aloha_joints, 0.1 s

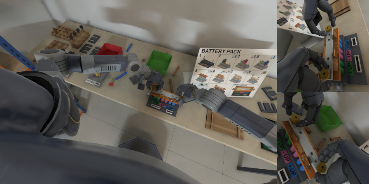R joints 51 63 -112 105 33 -49 43, 448 -90 950, 0 -1 -100, 85 52 -1, 30, tips 15 24 124, 24 68 125, 7 70 126, -10 41 63, -21 39 59. L joints 47 65 -107 94 73 -40 -15, 453 71 947, 0 0 -100, -44 90 0, 30, tips 15 -24 124, 24 -69 125, 6 -69 125, -10 -41 65, -22 -39 58. Torso joints 718. Base. Head 22 62. Camera 94 24 1560, 43 17 -88, 37 -93 0
[0.823, 1.143, -1.866, 1.634, 1.275, -0.701, -0.270, 0.31, 0.015, -0.024, 0.124, 0.024, -0.069, 0.125, 0.006, -0.069, 0.125, -0.010, -0.041, 0.065, -0.022, -0.039, 0.058, 0.885, 1.106, -1.953, 1.833, 0.574, -0.847, 0.756, 0.31, 0.015, 0.024, 0.124, 0.024, 0.068, 0.125, 0.007, 0.070, 0.126, -0.010, 0.041, 0.063, -0.021, 0.039, 0.059, 0.718, 0.000, 0.000, 0.000, 0.380, 1.082]

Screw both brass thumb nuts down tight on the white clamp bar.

[0.861, 1.057, -1.862, 1.734, 0.858, -0.773, 0.250, 0.31, 0.016, -0.024, 0.124, 0.024, -0.069, 0.125, 0.006, -0.068, 0.125, -0.010, -0.040, 0.066, -0.021, -0.039, 0.059, 0.830, 1.312, -2.054, 1.761, 0.931, -0.555, 0.408, 0.30, 0.015, 0.024, 0.125, 0.024, 0.068, 0.126, 0.007, 0.069, 0.126, -0.010, 0.040, 0.066, -0.021, 0.040, 0.059, 0.717, 0.000, 0.000, 0.000, 0.381, 1.082]
